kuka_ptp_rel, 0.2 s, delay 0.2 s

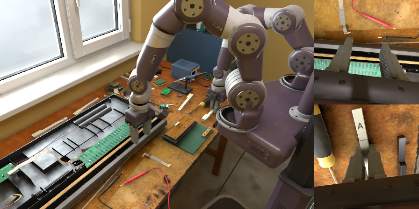R joints -9 42 44 88 0 6 -95, 383 -138 778, 0 0 -100, -97 -24 0, 12. L joints 44 12 38 108 1 23 -34, 285 402 946, -1 -1 -100, -18 98 -1, 50. Torso joints 753. Base. Camera -272 793 1553, 63 -52 -57, -62 -79 4

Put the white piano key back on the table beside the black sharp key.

R: GRIP(24.1)
